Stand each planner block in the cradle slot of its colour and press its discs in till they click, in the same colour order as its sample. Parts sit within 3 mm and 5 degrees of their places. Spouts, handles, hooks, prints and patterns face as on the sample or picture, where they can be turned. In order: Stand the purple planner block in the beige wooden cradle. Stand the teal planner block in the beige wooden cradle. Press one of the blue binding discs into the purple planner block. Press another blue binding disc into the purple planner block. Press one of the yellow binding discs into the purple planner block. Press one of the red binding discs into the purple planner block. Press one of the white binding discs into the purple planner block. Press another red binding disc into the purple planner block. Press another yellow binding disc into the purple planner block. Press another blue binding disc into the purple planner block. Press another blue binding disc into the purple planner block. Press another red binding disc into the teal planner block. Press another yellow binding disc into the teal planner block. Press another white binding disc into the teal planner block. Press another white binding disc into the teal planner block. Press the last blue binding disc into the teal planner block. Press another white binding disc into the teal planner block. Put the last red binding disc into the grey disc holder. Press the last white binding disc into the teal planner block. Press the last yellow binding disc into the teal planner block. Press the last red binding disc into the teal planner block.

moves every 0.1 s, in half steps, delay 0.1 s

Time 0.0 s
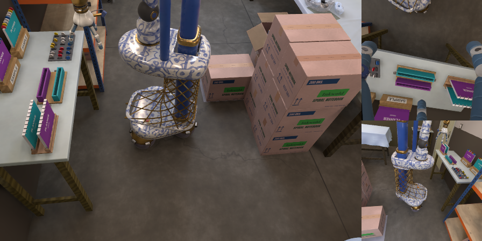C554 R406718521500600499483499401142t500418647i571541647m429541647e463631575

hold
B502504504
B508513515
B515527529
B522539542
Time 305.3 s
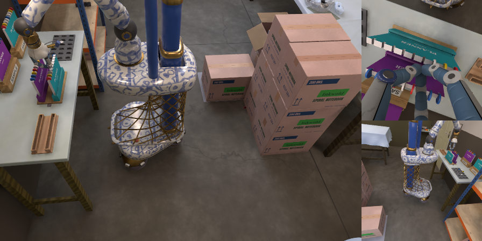C554 R352747504500599516491516402000t500491646i506504647m493503647e410640529

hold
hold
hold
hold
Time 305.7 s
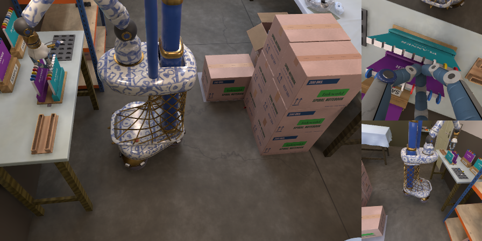C554 R352747504500599516491516402000t500491646i506504647m493503647e410640529

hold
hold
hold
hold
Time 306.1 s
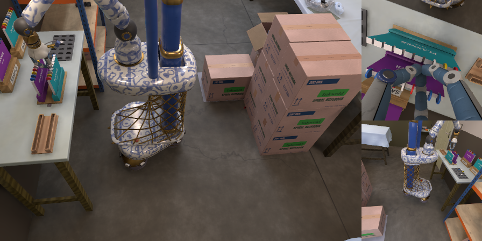C554 R352747504500599516491516402000t500491646i506504647m493503647e410640529

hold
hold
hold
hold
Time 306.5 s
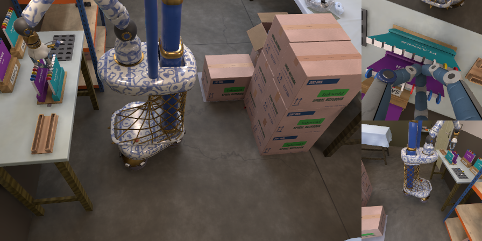C554 R352747504500599516491516402000t500491646i506504647m493503647e410640529

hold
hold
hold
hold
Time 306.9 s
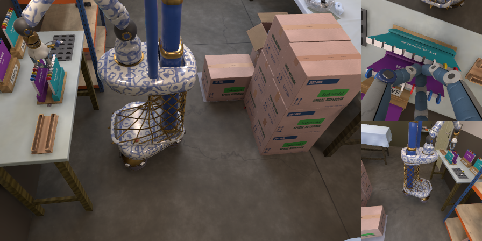C554 R352747504500599516491516402000t500491646i506504647m493503647e410640529

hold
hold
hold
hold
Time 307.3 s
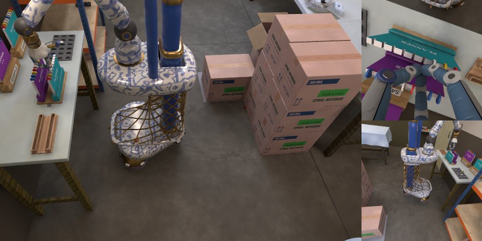C554 R352747504500599516491516402000t500491646i506504647m493503647e410640529

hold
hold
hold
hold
